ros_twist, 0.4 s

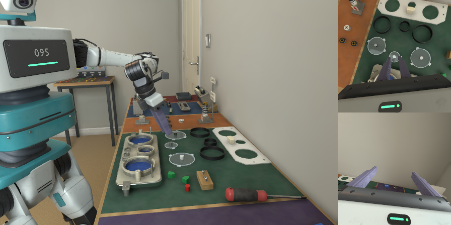R 427 -273 496, 91 41 -7, 42 -90 11, 128. L 419 259 71, 26 31 -91, 76 -65 0, 26. Base. Camera 737 -504 395, -35 89 -29, 93 36 -3

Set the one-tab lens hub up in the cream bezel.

right_twist: {linear: {x: 0.000, y: 0.000, z: 0.000}, angular: {x: 0.00, y: 0.00, z: 0.00}}
right_gripper: {position: 0.128}
left_twist: {linear: {x: 0.016, y: 0.022, z: -0.059}, angular: {x: 0.00, y: 0.00, z: 0.03}}
left_gripper: {position: 0.026}
cmd_vel: {linear: {x: 0.000, y: 0.000}, angular: {z: 0.000}}
